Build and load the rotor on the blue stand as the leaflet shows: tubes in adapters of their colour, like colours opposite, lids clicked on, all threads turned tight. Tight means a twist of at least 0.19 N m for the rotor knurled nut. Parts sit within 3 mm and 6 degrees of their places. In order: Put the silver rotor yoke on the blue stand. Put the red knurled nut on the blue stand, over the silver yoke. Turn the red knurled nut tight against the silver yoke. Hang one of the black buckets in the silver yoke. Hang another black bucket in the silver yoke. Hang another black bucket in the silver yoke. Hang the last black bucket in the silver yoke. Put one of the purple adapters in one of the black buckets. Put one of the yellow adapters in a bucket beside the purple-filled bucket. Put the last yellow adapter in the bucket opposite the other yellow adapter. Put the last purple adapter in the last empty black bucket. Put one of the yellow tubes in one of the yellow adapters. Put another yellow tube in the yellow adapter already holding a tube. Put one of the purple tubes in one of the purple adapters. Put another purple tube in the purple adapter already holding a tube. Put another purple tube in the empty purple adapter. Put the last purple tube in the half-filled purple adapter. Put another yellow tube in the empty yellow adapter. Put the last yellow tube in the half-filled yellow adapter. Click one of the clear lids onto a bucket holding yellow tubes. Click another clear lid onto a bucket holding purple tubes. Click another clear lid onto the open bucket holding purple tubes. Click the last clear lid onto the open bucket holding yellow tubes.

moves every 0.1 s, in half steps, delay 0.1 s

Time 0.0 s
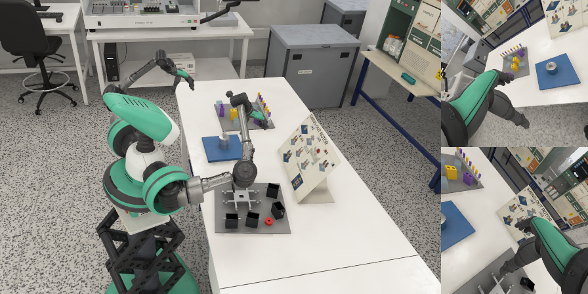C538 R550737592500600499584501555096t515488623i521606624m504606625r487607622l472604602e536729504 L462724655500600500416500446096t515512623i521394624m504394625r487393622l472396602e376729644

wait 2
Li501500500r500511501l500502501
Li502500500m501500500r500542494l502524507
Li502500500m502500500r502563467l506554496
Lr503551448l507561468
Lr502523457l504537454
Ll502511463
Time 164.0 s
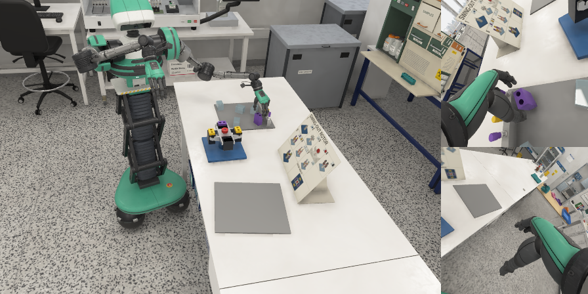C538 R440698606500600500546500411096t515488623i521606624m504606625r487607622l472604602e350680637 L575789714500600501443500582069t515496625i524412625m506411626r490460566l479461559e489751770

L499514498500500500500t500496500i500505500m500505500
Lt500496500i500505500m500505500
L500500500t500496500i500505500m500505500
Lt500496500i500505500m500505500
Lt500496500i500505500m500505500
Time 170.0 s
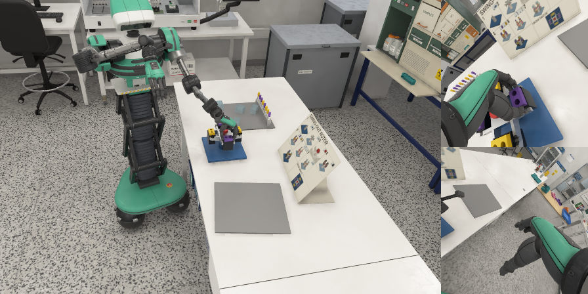C538 R440698606500600500546500411096t515488623i521606624m504606625r487607622l472604602e350680637 L525777628500600497402499478041t515484624i524428626m506427625r490457556l478459551e470740704

hold
Lt501486498i500507499m500506499
L498500501t500495500i500502500m500502500
L498498501t500501500i500499500m500499500
L500496500t500501500i500499500m500499500
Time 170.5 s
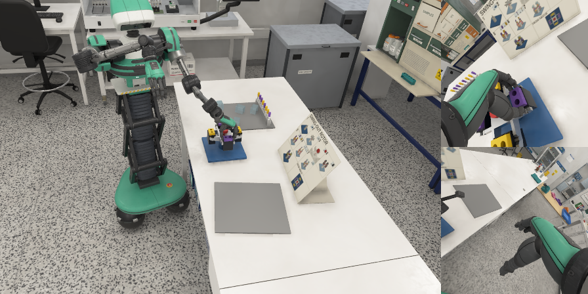C538 R440698606500600500546500411096t515488623i521606624m504606625r487607622l472604602e350680637 L525776628500600497402500479043t515485625i524427626m506427626r490457556l478459551e470740704

L500486500t500502500i500498500m500498500
L500476500t500502500i500498500m500498500
L500472500t500505500i500493500m500493500r500501501l500501501
L500476500t500509500i500488500m500488500r500500503l500501504
L500484500t500507500r500501504l500501503
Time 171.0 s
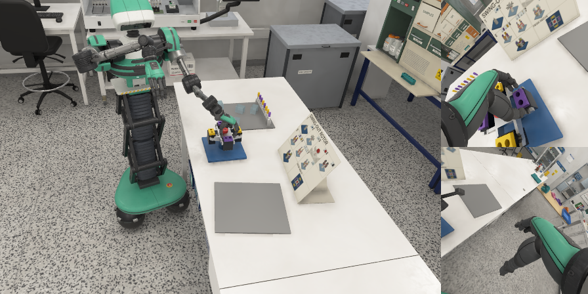C538 R440698606500600500546500411096t515488623i521606624m504606625r487607622l472604602e350680637 L525772628500600497402499479057t515491625i524419626m506419626r490458557l478459552e471738703

Lt500503500r500503504l501501506
Lr500502505
Lr500501505l501501504
Lr500500501l500500501
Lt501502500i499497500m500505498
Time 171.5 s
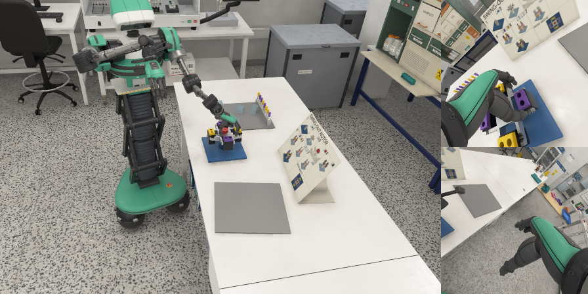C538 R440698606500600500546500411096t515488623i521606624m504606625r487607622l472604602e350680637 L525771628500600497402499479066t515494625i524413626m506413626r490460564l479461559e471738703

Lt500508500i496491500m499519490r500500499
Lt500514499i494485499m499539470r500500501
Lt500515498i494486498m500536456r500500502l500500501
Lt500511499i495491498m501521462r500500502
Lr500500502
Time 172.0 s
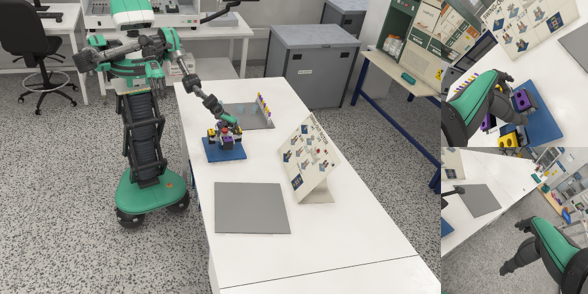C538 R440698606500600500546500411096t515488623i521606624m504606625r487607622l472604602e350680637 L525771628500600497402499479068t515509623i517397624m505454587r490460565l478461559e471738703

Lm501501493
hold
L500496503t500493502i499503501m500500499
L505480509t500488502i499508502
L511466520t500485501i500511501
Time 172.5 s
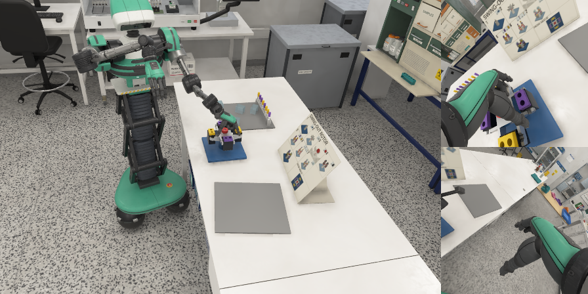C538 R440698606500600500546500411096t515488623i521606624m504606625r487607622l472604602e350680637 L525770629500600497402499479067t515509624i515396624m506456575r490460566l478461559e471738703

L530468545t500489500i500512501
L547484573t500492499i500511500
L558500589t500490500i500511500
L559510594502502499500t500487500i500511500
L559514594t500488500i500511500e536532572
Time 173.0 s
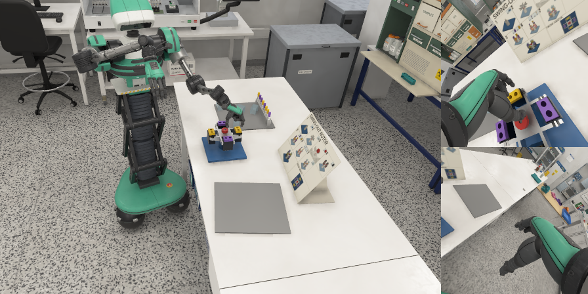C538 R440698606500600500546500411096t515488623i521606624m504606625r487607622l472604602e350680637 L534766644500600497402499479039t515490625i515415626m506456575r490460566l478461559e476744712

L558514592t500501500i500501500
L558512592501500502500t501496499i501506499m500500499r500500499l501500499
L558514592t500501500i500503500r499500500l501500500
L559514591503500500500t500497500i500505500r500500501
L558514592i500502500r500500501
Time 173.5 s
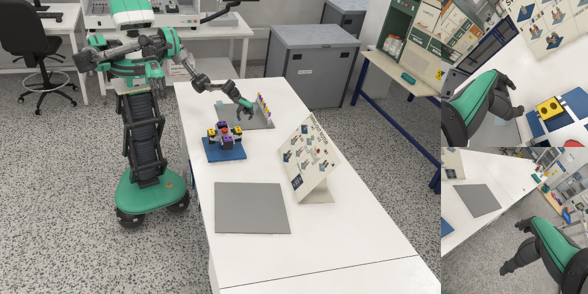C538 R440698606500600500546500411096t515488623i521606624m504606625r487607622l472604602e350680637 L551770670500600499402500480027t515483624i515425626m506456574r490460566l479461559e484752734

L558514592t501490499i501509499m500500499r500499498l500500499
L559514594t500499500i500501500m500500501r500499500l500501500
L558514592t500494499i500506499m500500499r500500499l500500499
L558514592502502499500t499502500i499497500m500500501r500500501l500500501
L558514592
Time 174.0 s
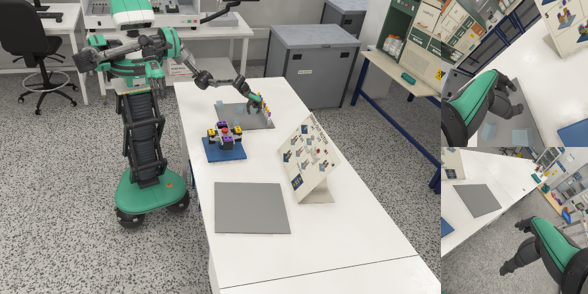C538 R440698606500600500546500411096t515488623i521606624m504606625r487607622l472604602e350680637 L564773692500600499402500480019t515477624i515430625m506457573r490460565l479461559e487754747

L558514592
L558514592e514490551
L558514592
L558512592503500500500
L554512588
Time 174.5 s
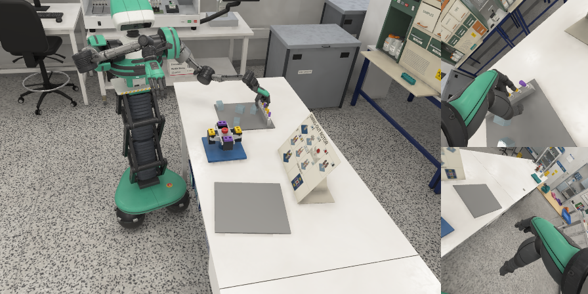C538 R440698606500600500546500411096t515488623i521606624m504606625r487607622l472604602e350680637 L579777716500600500402500481022t515479624i515427625m506457574r490459566l479461560e490752760

L544512572
L533512553
L519510529
L506508511
hold
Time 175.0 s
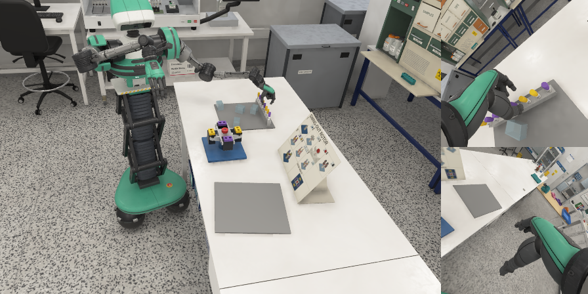C538 R440698606500600500546500411096t515488623i521606624m504606625r487607622l472604602e350680637 L588780730500600501402500481022t515479624i515427625m506457574r490459566l479461560e491750766

hold
hold
L499512498t500495500i500504500
L499526498
L499534498i500504500
L500528497t500496500i500504500
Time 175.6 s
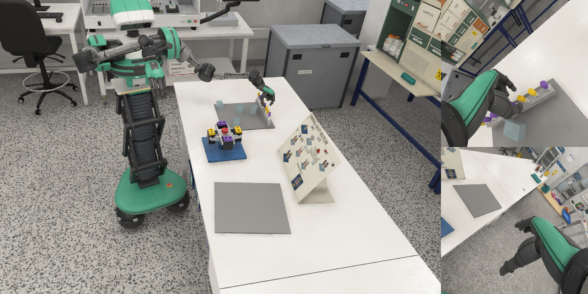C538 R440698606500600500546500411096t515488623i521606624m504606625r487607622l472604602e350680637 L588784730500600501402500481017t515475624i515430625m506457574r490459566l479461560e490751766

L499516498i500504500
L499506498t500497500i500504500
Lt500497500i500504500
Lt500497500i500504500
Lt500496500i500504500
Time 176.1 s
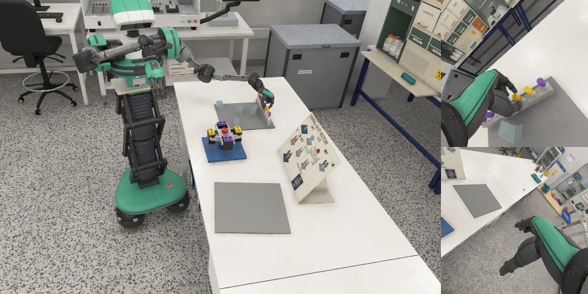C538 R440698606500600500546500411096t515488623i521606624m504606625r487607622l472604602e350680637 L588787729500600501402500481010t515471624i515435625m506457574r490459566l479461560e490751765

Li500504500
Lt500497500i501504500
Lt500496500i501505500
Lt500499500i500501500
Lt500496498i500505498m500500499r500500499l500500499
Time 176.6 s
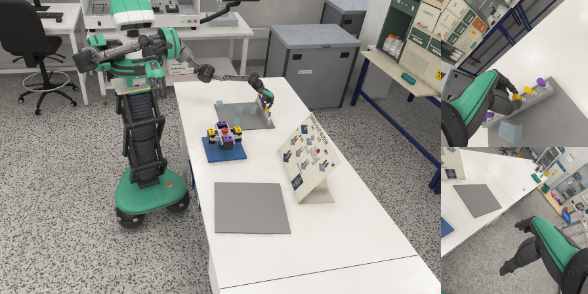C538 R440698606500600500546500411096t515488623i521606624m504606625r487607622l472604602e350680637 L588787729500600501402500481004t515467625i516440626m506457574r490459566l479461560e490751765

Lt501493497i501507497m500500497r500500497l501500497
L500496500t501492498
L500478500t501491498i501507498m500500497r500500497l501499497
L500456500m500500497r500500497l501500498
L500426500i501508498m500500497l500500498
